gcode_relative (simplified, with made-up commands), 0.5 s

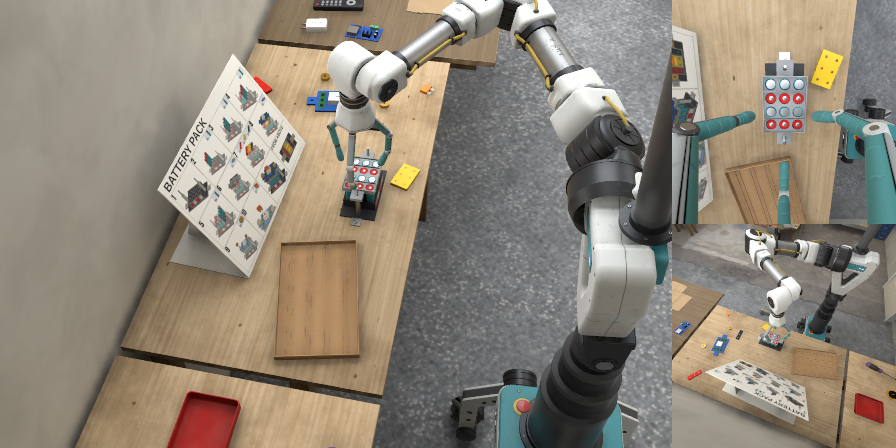R 524 -330 927, -1 1 -100, -84 55 1, 90, tips 0 -52 200, 44 25 200, -44 26 200. Base. Camera 320 776 2176, 14 -60 -79, -99 -16 -6

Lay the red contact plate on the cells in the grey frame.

G91 G1 X-0.2 Y1.4 Z1.1 A0.0 B0.0 C0.0 S91.8
M100 (base) 1.0 -6.6 0.0
